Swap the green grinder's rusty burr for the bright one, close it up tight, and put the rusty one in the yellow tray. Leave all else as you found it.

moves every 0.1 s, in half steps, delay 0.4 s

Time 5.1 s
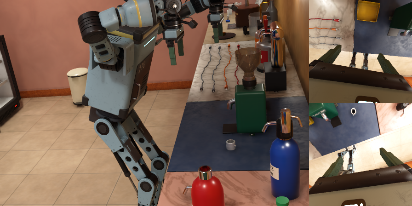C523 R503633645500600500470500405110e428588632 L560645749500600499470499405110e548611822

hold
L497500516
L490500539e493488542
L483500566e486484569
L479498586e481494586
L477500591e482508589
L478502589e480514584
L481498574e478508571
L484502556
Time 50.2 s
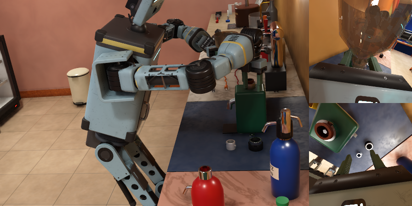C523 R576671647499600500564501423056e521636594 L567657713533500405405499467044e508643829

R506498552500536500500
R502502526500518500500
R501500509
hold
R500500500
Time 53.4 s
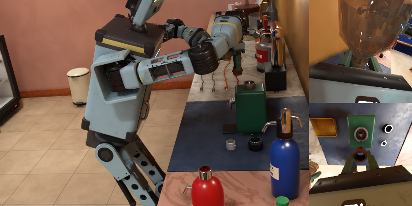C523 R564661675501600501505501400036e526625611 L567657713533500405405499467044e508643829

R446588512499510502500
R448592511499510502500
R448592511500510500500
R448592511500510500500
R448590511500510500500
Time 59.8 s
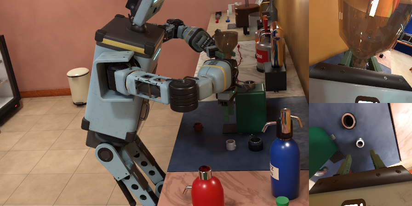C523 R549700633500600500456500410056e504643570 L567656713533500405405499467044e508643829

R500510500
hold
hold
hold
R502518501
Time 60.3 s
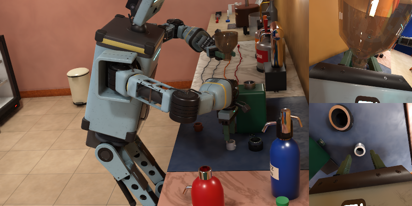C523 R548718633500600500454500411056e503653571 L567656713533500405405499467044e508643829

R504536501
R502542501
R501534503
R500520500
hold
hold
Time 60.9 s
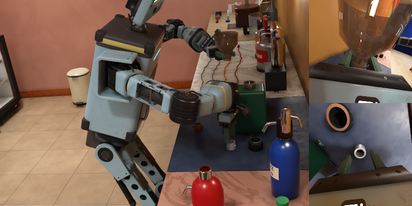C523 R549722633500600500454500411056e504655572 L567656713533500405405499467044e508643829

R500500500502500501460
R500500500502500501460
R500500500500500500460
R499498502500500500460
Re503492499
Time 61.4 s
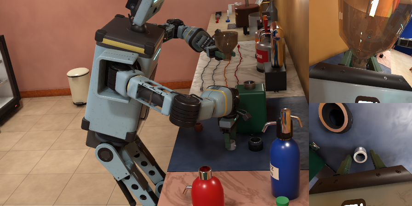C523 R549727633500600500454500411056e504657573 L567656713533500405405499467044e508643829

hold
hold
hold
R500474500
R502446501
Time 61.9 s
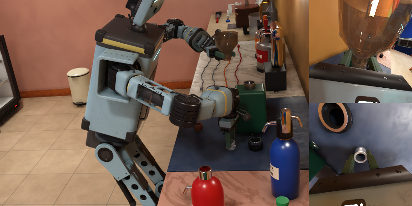C523 R549727633499600501454500411036e504657573 L567656713533500405405499467044e508643829

R503420499501498498500
R500406500501494498500
R500396500503490499500e499448491
R501396503502488501500e500446494
R502396501503486499500e499450496
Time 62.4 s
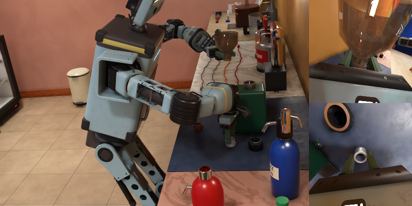C523 R549722633500600501454500411036e504654572 L567656713533500405405499467044e508643829

R501398503504484499500e499454497
R502398501504484499500
R504396501503484499500
R504398508503484499500
R512400516504484499500
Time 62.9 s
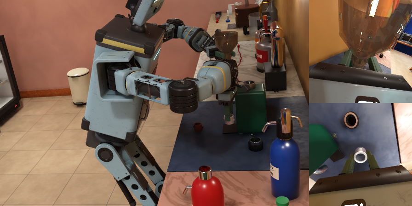C523 R549695633501600502462502407036e503641570 L567656713533500405405499467044e508643829

R527414534504484499500
R541428551504484499500e541460551
R552452567504482499500e550468566
R560474576503482499500e554482576
R563492581503484499500e550492579
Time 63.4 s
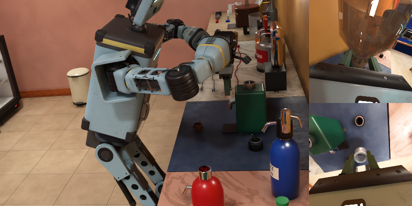C523 R550667635501600506477506403036e504630571 L567656713533500405405499467044e508643829

R564500581505484497500
R565502579505484497500
R562504576504484499500
R550520562503486499500
R534536544503488499500
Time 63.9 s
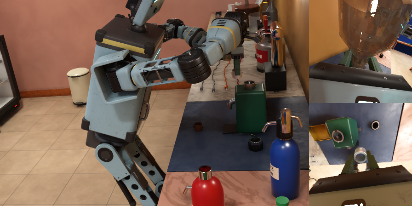C523 R564655653500600509493509401036e518623590 L567657713533500405405499467044e508643829

R518544523503490499500
R505544504503492499500
R501540498
R498534499e499514491
R500520500e499504496
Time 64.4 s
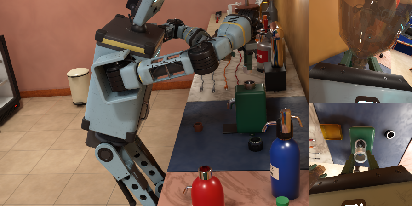C523 R578659671499599512507512401036e527625611 L567657713533500405405499467044e508643829

R500508500
hold
hold
hold
hold
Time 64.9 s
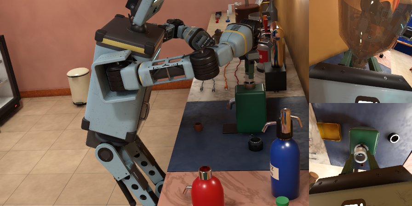C523 R579669672499599513511513402036e527630610 L567656713533500405405499467044e508643829

hold
R500500500500502500500
R498506499502504501500
R498510499
R500508500500502500500
R500504500
R501502498
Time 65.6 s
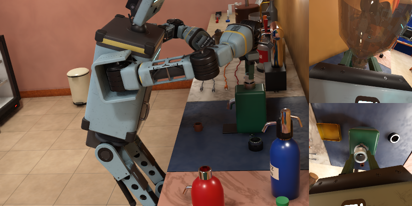C523 R579669672499599513510514401036e527630610 L567656713533500405405499467044e508643829

R501502496498500499500
R501504498494500498500
R500506500492500499500
R499508502492500499500
R499508502492500499500
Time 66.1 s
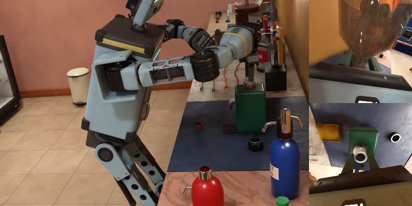C523 R579671672499599514508514401036e527631609 L567656713533500405405499467044e508643829

R499506502488500498500
R499506504488500498500
R499508504492500499500
R499510502496500501500
R500510500
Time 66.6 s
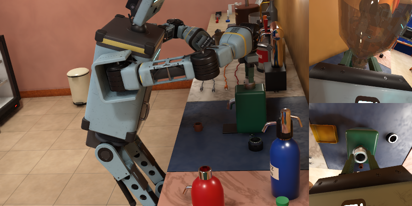C523 R579673672500600506508506401036e528631611 L567656713533500405405499467044e508643829

R498508499
hold
hold
R500498500
hold
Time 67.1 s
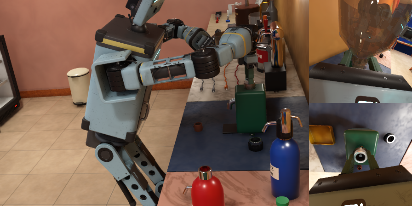C523 R579675672500600500508500400036e528631614 L567656713533500405405499467044e508643829

hold
hold
R500500500500500500514
hold
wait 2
R498490499500494500500
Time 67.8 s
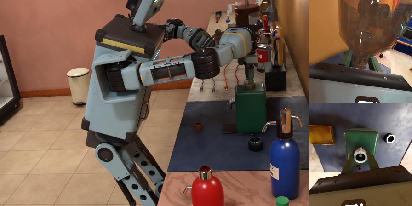C523 R579675672500600500508500400036e528631614 L567656713533500405405499467044e508643829

R499468496500482500500
R498454479500468500530
R493466441500454500500
R491492411501442498500
R490522400501432498500e474514416
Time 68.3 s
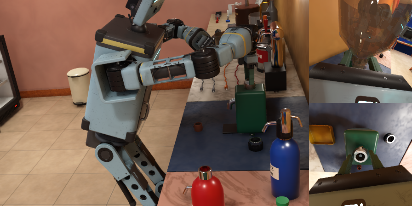C523 R579675672500600500510500401050e528631614 L567656713533500405405499467044e508643829

R489546408500426500500
R491572430500422500500
R492588445500422500500
R494596452500424500500
R494596452500424500500e479542466
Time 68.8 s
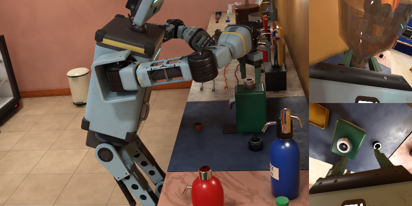C523 R577670656501600501553500415080e524630601 L567656713533500405405499467044e508643829

R492596451498422499500e478538470
R494592454499426497500e479540472
R493592456500432500500e480540477
R494586458500440500500
R498562468501454498500
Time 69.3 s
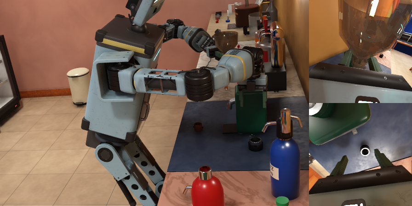C523 R575693640499600500596501472080e518642588 L567656713533500405405499467044e508643829

R496542480500470500500
R499518491500486500500
hold
hold
hold
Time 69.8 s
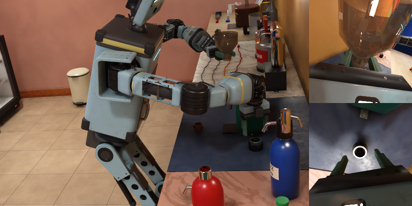C523 R574716628500600500595500530080e513652582 L567656713533500405405499467044e508643829

hold
R500528500
R500554500
R497560501
R499546502
R500528500501500498500
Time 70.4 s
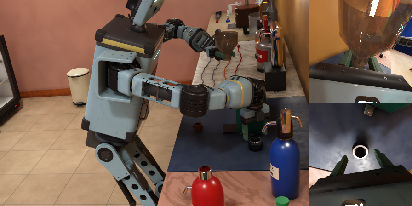C523 R574718627500600500593500536080e513653582 L567656713533500405405499467044e508643829

hold
hold
hold
R500500500500500500460
R500500500500500500460
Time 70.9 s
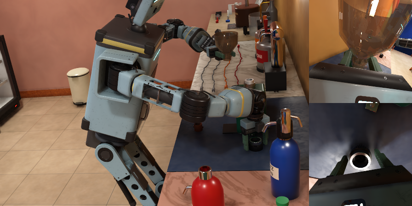C523 R574730627500600500593500535080e512659584 L567656713533500405405499467044e508643829

R500500500500500500460
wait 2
R500500500500500500460
R500500500500500500490
R500500500500500500490
R500500500500500500490
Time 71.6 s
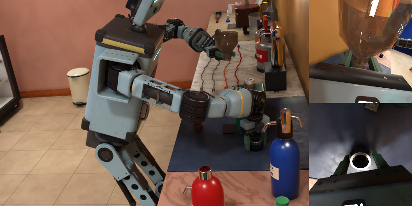C523 R574730627500600500594500535060e512659583 L567656713533500405405499467044e508643829

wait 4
R501472503
R502442507500498500500e504466493
R502418520500488500500
R502408532499474502500
R505398537499458502500
R506398540499446504500
R506400540499436504500e523446528
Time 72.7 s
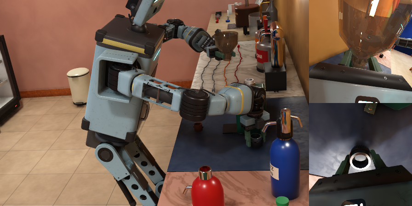C523 R574724628501600500593499536059e513656583 L567656713533500405405499467044e508643829

R504400539499430502500e522444530
R505400537497428501500e519446531
R505400537497426501500e518450535
R506400540497426501500e517448539
R506400542497426501500
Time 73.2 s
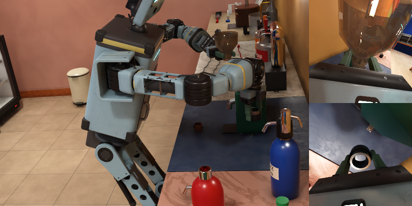C523 R575698638498600499571502571059e518643587 L567656713533500405405499467044e508643829

R506412552497426501500
R510424568498426499500
R511454585497432497500
R510482593497440497500
R509514578498454499500e512498561
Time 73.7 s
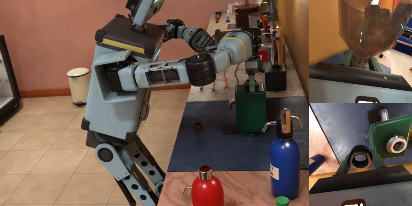C523 R576671648499600494509506599059e523629597 L567657713533501405405499467044e508643829

R506536554500466500500
R503546524501482498500
R500544506
R500526500
hold
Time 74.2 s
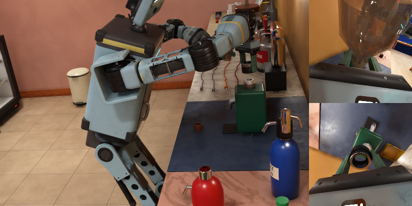C523 R578661669503600492452509588059e527623616 L567656713533500405405499467044e508643829

hold
hold
hold
hold
R499504497
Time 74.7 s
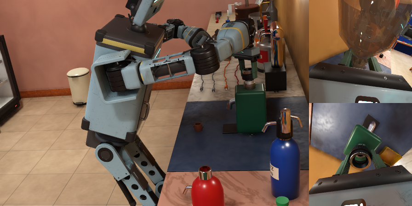C523 R579670673505600493446509583059e528627617 L567656713533500405405499467044e508643829

R499510497
R498512499
R500510500
R500510500
R500512500
R500510500
R500508500
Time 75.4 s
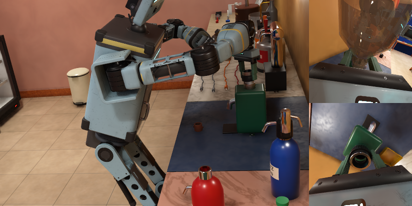C523 R578672672505600493446509584059e528629617 L567656713533500405405499467044e508643829

R500508500
R501506498
R501502496501500503500
R501502498507500504500
R501502498509500505500
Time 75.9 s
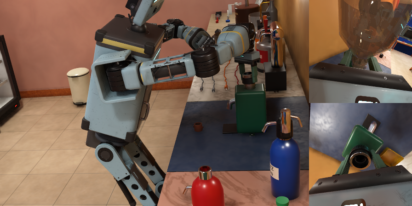C523 R579674672505600493446509584059e529630616 L567656713533500405405499467044e508643829

R500502500509500505500
R500502500507500504500
R500504500505500504500
hold
hold
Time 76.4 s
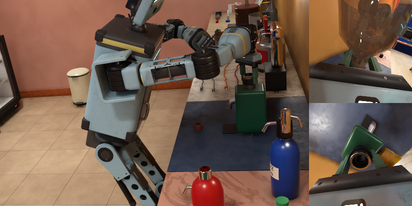C523 R579675672502600498445503584059e528632615 L567656713533500405405499467044e508643829

hold
R500504500
R500504500503512503500
R500504500503542503500
R500504500503568503500
R500504500503578503500
R500504500503580503500
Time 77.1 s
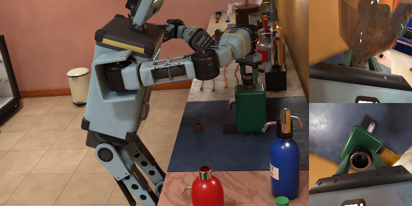C523 R579675672501600499446502584059e528632615 L567656713533500405405499467044e508643829

R500504500501582503500
R500504500501582503500
R500504500501580503500
R500504500501580503500
R500504500501580503500
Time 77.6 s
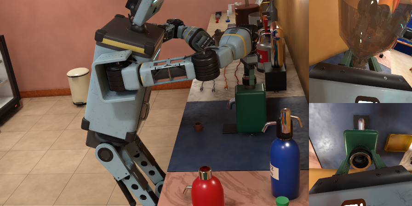C523 R579675672500600499499501600059e529633615 L567656713533500405405499467044e508643829

R500504500499580502500
R500504500499580502500
R500504500499580502500
R499504502501580503500
R499504502501580503500
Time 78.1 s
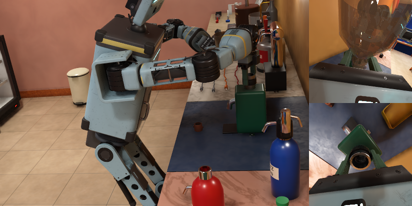C523 R579676672500600500567500574059e529634615 L567656713533500405405499467044e508643829

R499504502501580503500
R499504502501582503500
R500504500501582504500
R500504500501580504500
R502504501501580503500
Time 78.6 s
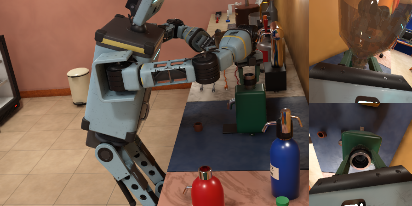C523 R579676672501600501600499510059e529636614 L567656713533500405405499467044e508643829

R502504501501580503500
R502504501501580503500
R500504500501580503500
R500504500501580503500
R501504498501580503500
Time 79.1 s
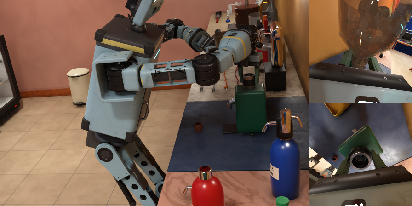C523 R579676672502600501580499440059e529637614 L567656713533500405405499467044e508643829

R503504499501580503500
R501504498501582503500
R501504498501582503500
R501504498501580503500
R501504498501580503500
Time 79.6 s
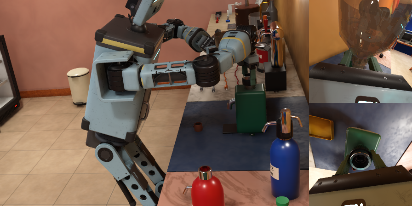C523 R579676672503600500519499402059e529639614 L567656713533500405405499467044e508643829

R501506498501582503500
R501506498501582503500
R501506496499580502500
R501506496499580502500
R499506496499580504500
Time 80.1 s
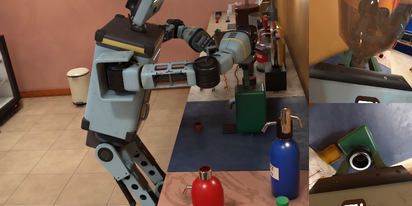C523 R579676672502600499448500415059e529640616 L567656713533500405405499467044e508643829

R499506496501580504500
R499506497501582504500
R499506497501582504500
R499506497501562504500
R499506497501530504500
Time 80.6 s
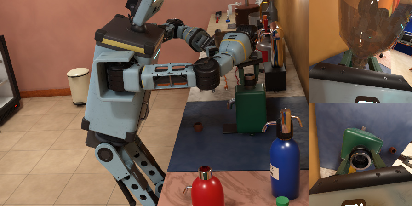C523 R579676672501600499404501472059e529642617 L567656713533500405405499467044e508643829

hold
hold
R500500500500500500500
hold
hold
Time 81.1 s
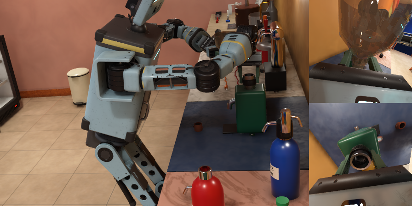C523 R579676672501600500404501529059e529645617 L567656713533500405405499467044e508643829

hold
R501500498500500500510
R501500498500500500508
hold
hold
R499500502499498502500
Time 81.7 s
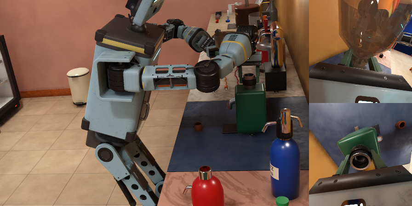C523 R579676672501600500404501529059e529645617 L567656713533500405405499467044e508643829

R497502501501464504500e501474496
R498504499501420503500e500460487
R501502496503396499500
R501502498503390499500
R500502500503388499500e499494497
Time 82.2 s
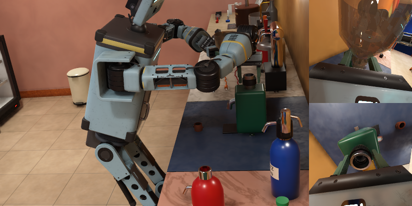C523 R579676672500600500403500526067e529644617 L567656713533500405405499467044e508643829

R499502502503388499500
R500500500503390499500
R500502500500390500500
R500500500501388498500
R500500500503388499500e499492497
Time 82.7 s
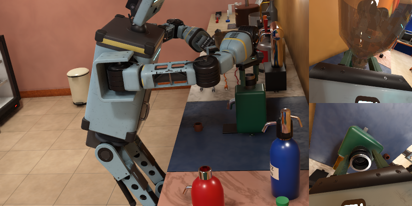C523 R579676672500600500424500434067e529639615 L567656713533500405405499467044e508643829

R500500500503390499500
R500500500503390499500
R500502500502390501500
R500500500501388498500
R500500500501388498500e501492498
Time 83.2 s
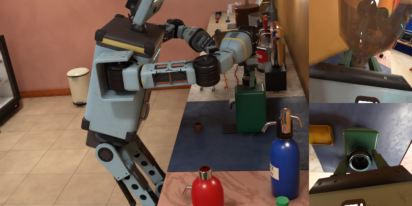C523 R579677672500600500518500402067e529638615 L567656713533500405405499467044e508643829

R498500499503390499500
R500500500503390499500
R500500500503388499500
R500502500501390498500
R500500500501390498500e500494500
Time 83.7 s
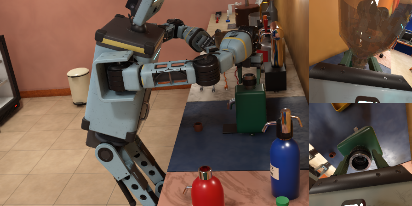C523 R579677672499600500594500465067e529638615 L567657713533501405405499467044e508643829

R500500500503390499500
R500500500503392499500
R500502500500426500500
R500500500500470500500
R500500500500494500500
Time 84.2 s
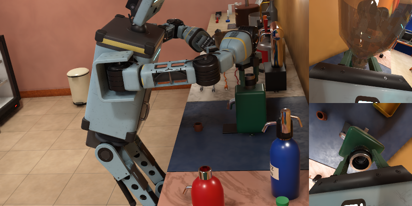C523 R579677672500600500578500563067e529638615 L567656713533500405405499467044e508643829

R500500500500500500460
R500500500500500500460
R500500500500500500460
R498500499500500500490
R498500499500504500490
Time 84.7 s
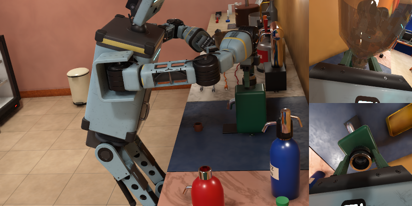C523 R579677672499600500543500590067e529638615 L567656713533500405405499467044e508643829

R498500499500538500490e499494497
R498500499497582501500
R498500499497606501500
R498500499497612501500
R498500499497612503500e501498503
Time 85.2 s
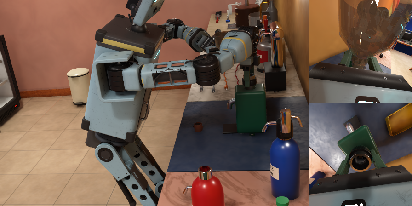C523 R579677672499600500547500588058e529638615 L567656713533500405405499467044e508643829

R498500499497610503500
R498500499496610505500
R498500499498612506500
R498500499498612506500e501496504
R500500500498612506500
